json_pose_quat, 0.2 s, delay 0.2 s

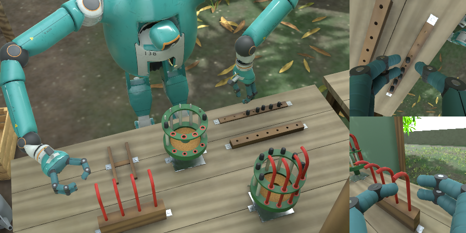R 657 -388 228, 81 58 -10, 59 -81 0, 26, tips 0 -22 130, 12 21 130, -12 21 130. L 399 248 140, 7 3 -100, -91 -41 -7, 22, tips 0 20 146, 12 -19 147, -12 -19 146. Base. Camera 1363 -259 1273, -63 16 -76, 28 96 -4
{"right": {"position": [0.657, -0.388, 0.228], "rotation": [0.208, -0.704, -0.229, -0.640], "gripper": 0.026, "thumb": [0.000, -0.022, 0.130], "index": [0.012, 0.021, 0.130], "middle": [-0.012, 0.021, 0.130]}, "left": {"position": [0.399, 0.248, 0.140], "rotation": [0.029, -0.841, 0.540, -0.021], "gripper": 0.022, "thumb": [0.000, 0.020, 0.146], "index": [0.012, -0.019, 0.147], "middle": [-0.012, -0.019, 0.146]}, "base": [0.000, 0.000, 0.000]}

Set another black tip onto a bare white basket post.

{"left": {"position": [0.384, 0.287, 0.072], "rotation": [0.028, -0.843, 0.537, -0.015]}}
